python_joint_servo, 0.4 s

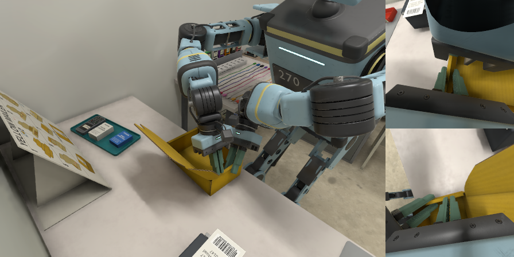R joints 117 8 -102 81 102 -60 -28, 505 83 880, -4 35 -94, 99 12 1, 4. L joints 123 8 -120 117 57 -97 116, 454 83 858, 58 36 -73, 14 -93 -35, 17. Torso joints 406. Base. Camera 817 442 1380, -42 -68 -60, -86 51 3
right.servo_j([2.043, 0.136, -1.777, 1.411, 1.775, -1.041, -0.487])
right.gripper.move(0.004)
left.servo_j([2.147, 0.132, -2.094, 2.040, 0.987, -1.692, 2.030])
left.gripper.move(0.017)
torso.move(0.406)
base.move(0.000, 0.000, 0.000)

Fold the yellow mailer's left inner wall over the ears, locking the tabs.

right.servo_j([2.008, 0.118, -1.798, 1.376, 1.753, -1.031, -0.501])
right.gripper.move(0.007)
left.servo_j([2.137, 0.076, -2.106, 1.977, 1.034, -1.736, 1.978])
torso.move(0.405)
